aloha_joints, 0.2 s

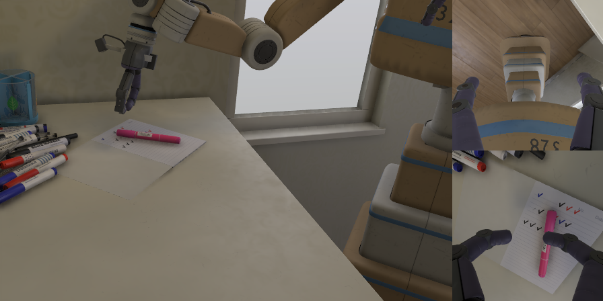R joints 33 30 28 74 56 -108 69, 386 -639 74, 27 -7 -96, -91 -35 -23, 36, tips 0 -27 130, 0 26 131. L joints 151 -14 -106 85 -58 59 -71, 282 -34 344, 0 0 -100, 0 -100 0, 126, tips 0 75 146, 0 -74 147. Torso joints 452. Camera 1169 -72 482, -82 -35 -45, -42 90 9
[2.630, -0.252, -1.849, 1.481, -1.018, 1.026, -1.247, 1.00, 0.000, 0.075, 0.146, 0.000, -0.074, 0.147, 0.575, 0.527, 0.491, 1.294, 0.972, -1.880, 1.203, 0.29, 0.000, -0.027, 0.130, 0.000, 0.026, 0.131, 0.452]

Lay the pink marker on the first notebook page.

[2.630, -0.252, -1.849, 1.481, -1.018, 1.026, -1.246, 1.00, 0.000, 0.075, 0.146, 0.000, -0.074, 0.147, 0.579, 0.512, 0.503, 1.329, 0.985, -1.838, 1.191, 0.29, 0.000, -0.027, 0.130, 0.000, 0.026, 0.131, 0.452]
